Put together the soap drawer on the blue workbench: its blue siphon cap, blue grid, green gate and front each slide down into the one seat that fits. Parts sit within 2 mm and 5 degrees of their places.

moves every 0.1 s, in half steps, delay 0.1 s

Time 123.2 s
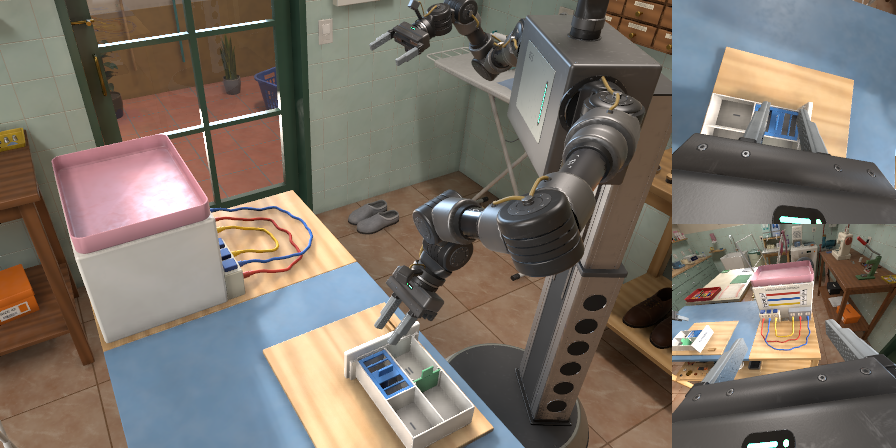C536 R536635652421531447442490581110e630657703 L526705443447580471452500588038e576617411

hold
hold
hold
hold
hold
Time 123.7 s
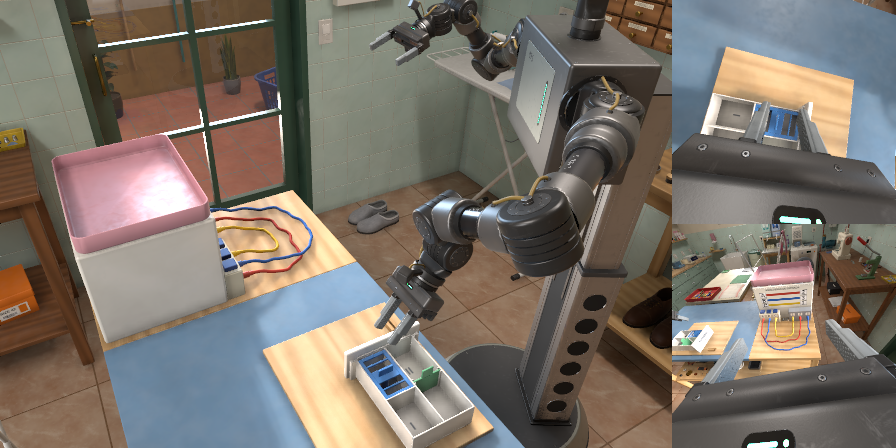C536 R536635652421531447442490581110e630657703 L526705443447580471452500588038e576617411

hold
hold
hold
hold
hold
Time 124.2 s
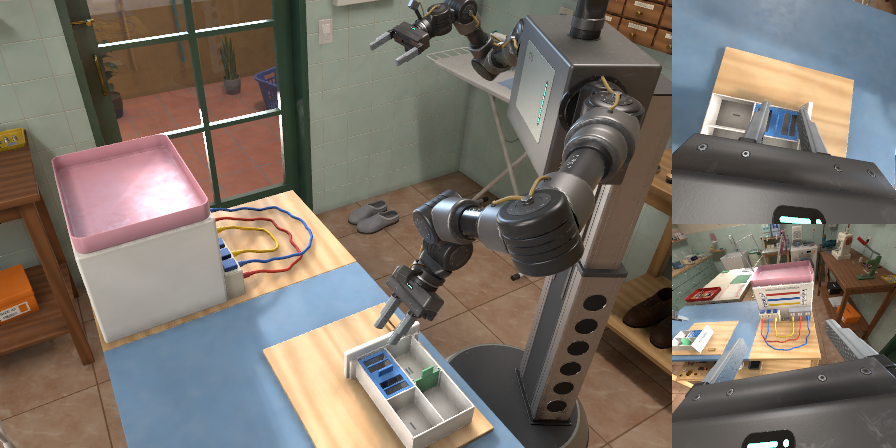C536 R536635652421531447442490581110e630657703 L526705443447580471452500588038e576617411

done
